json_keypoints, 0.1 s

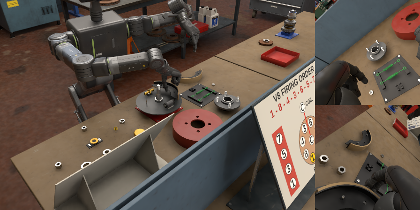R 490 157 911, 3 0 -100, -15 99 0, 32, tips 15 23 124, 23 71 125, 6 70 125, -10 42 56, -22 41 51. L 402 339 1042, 0 0 -100, -98 -17 0, 43, tips 14 -7 124, 15 -86 126, 6 -43 74, -10 -40 66, -21 -39 60. Base. Camera 1436 -537 1639, -68 44 -58, 56 83 -3
{"right": {"points": [486.8, 156.4, 1031.0, 494.0, 130.9, 911.2, 486.0, 182.3, 911.0], "thumb": [15.1, 23.5, 124.0], "index": [23.4, 70.5, 125.1], "middle": [6.4, 70.5, 125.3], "ring": [-10.0, 41.9, 56.2], "little": [-21.8, 41.2, 51.0]}, "left": {"points": [402.1, 339.5, 1162.4, 371.4, 333.4, 1042.3, 433.4, 344.4, 1042.5], "thumb": [14.4, -6.7, 124.2], "index": [14.7, -86.3, 125.7], "middle": [6.2, -43.3, 74.0], "ring": [-10.2, -40.3, 65.8], "little": [-21.2, -39.5, 59.8]}, "base": [0.0, 0.0, 0.000]}

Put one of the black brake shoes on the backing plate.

{"right": {"points": [486.5, 156.2, 1025.9, 492.6, 137.9, 906.0, 486.8, 174.8, 905.8], "thumb": [17.4, 49.7, 115.5], "index": [21.7, 55.6, 121.1], "middle": [5.5, 56.6, 120.7], "ring": [-10.5, 41.4, 56.8], "little": [-21.3, 40.8, 51.3]}, "left": {"points": [401.6, 339.2, 1162.6, 370.9, 333.3, 1042.5, 433.3, 344.3, 1042.7], "thumb": [14.4, -6.5, 124.2], "index": [14.6, -85.7, 125.7], "middle": [6.2, -43.3, 74.1], "ring": [-10.2, -40.2, 65.6], "little": [-20.9, -39.5, 60.0]}, "base": [0.0, -0.1, 0.000]}
